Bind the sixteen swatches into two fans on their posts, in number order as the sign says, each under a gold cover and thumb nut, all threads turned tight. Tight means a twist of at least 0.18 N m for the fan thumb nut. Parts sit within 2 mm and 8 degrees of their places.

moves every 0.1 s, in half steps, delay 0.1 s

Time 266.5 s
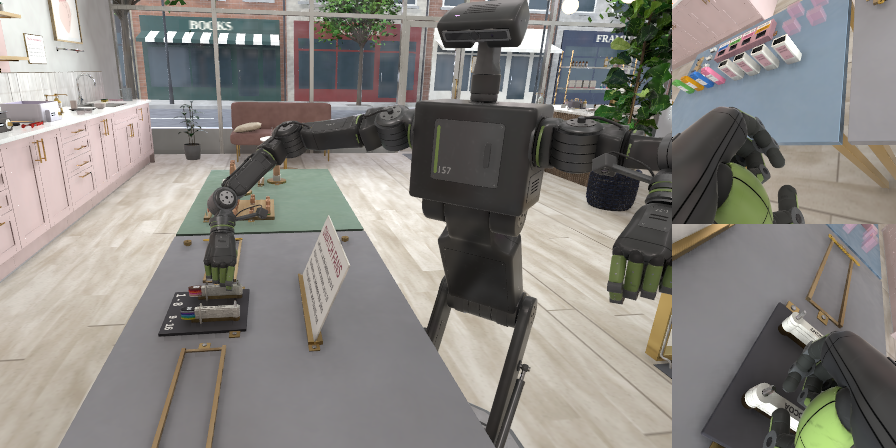C518 R439632507500600501516501401008t517531606i518563607m507543574r490540566l478539559e471550583 L605576389500600499574500567008t517470607i518436608m507457574r490460566l478461560e693537437

R502460500
R502456500
R502460502
R502468502
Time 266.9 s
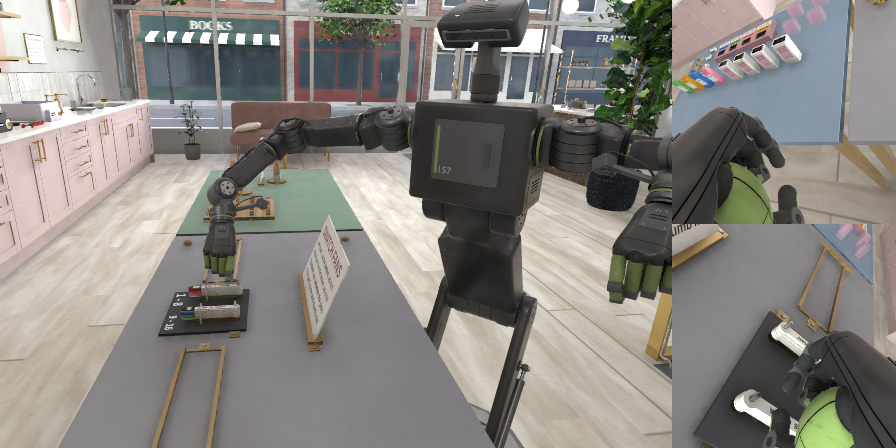C518 R440624506499600500516500401008t517531606i518563607m507543574r490540566l479539559e472546586 L605576389500600499574500567008t517470607i518436608m507457574r490460566l478461560e693537437

R500478502
hold
hold
hold
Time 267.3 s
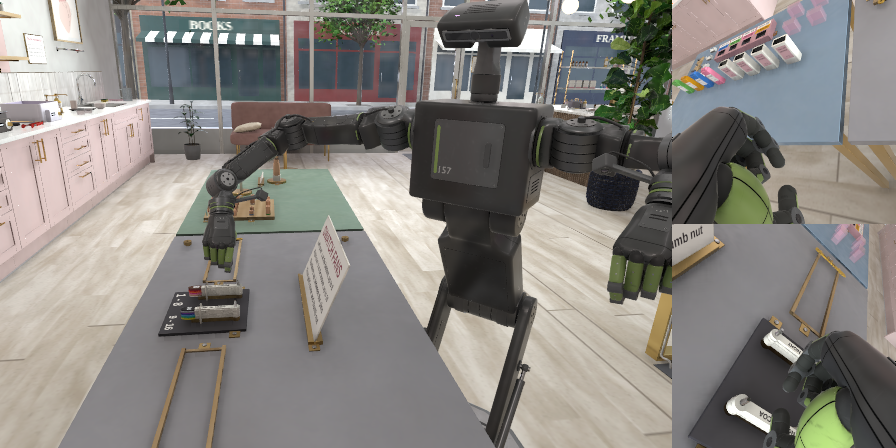C518 R439621507499600500516500401008t517531606i518563607m507543574r490540566l479539559e472546587 L605576389500600499574500567008t517470607i518436608m507457574r490460566l478461560e693537437

B503502502
B510507508
B520515516
B530524524
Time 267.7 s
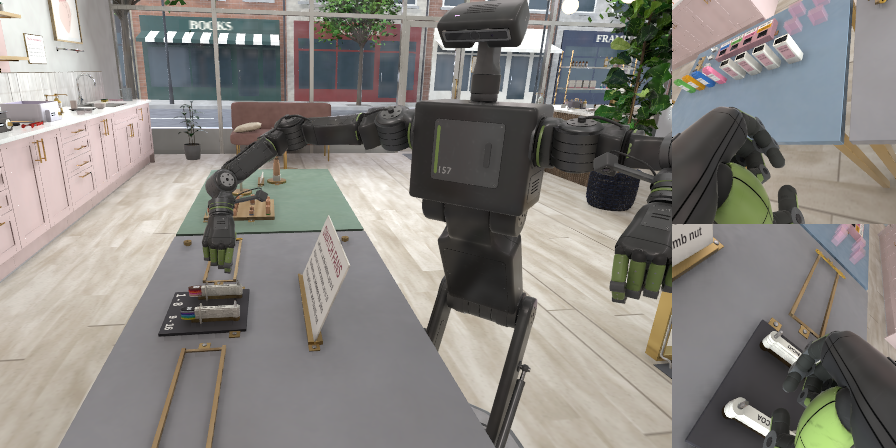C518 R440621502499600499518499402008t517531606i518563607m507543574r490540566l479539559e471546579 L607575387500600499573501568008t517470607i518436608m507457574r490460566l478461560e695537434

B538531531
B544535536
B548538539
B550540540
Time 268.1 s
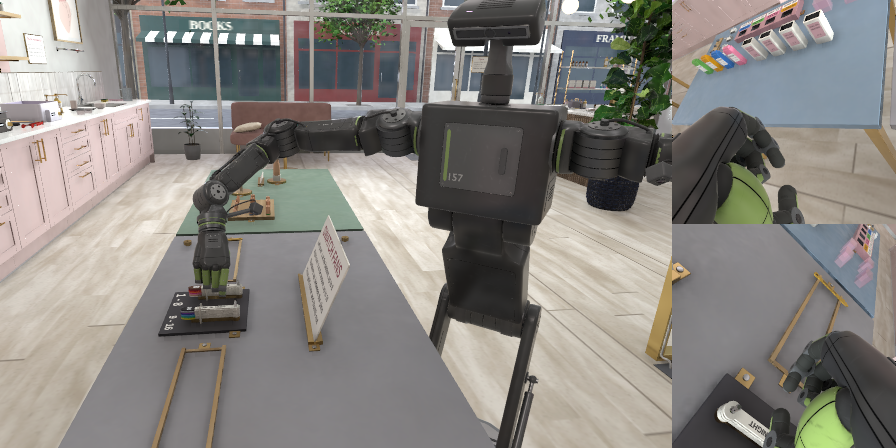C518 R445621464499600500527500404008t517531606i518563607m507543574r490540566l479539559e468546543 L623576366500600500566500575008t517470607i518436608m507457574r490460566l478461560e705537422

B549539539
B545536537
B539532533
B532526526
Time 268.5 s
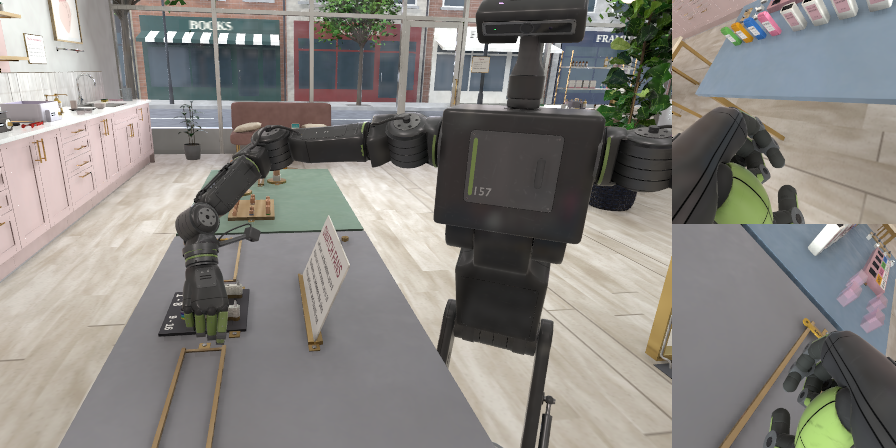C518 R455621421499600500538500408008t517531606i518563607m507543574r490540566l479539559e469545504 L643576344500600500557500582008t517470607i518436608m507457574r490460566l478461560e719537410

B523518519
B513510511
hold
hold
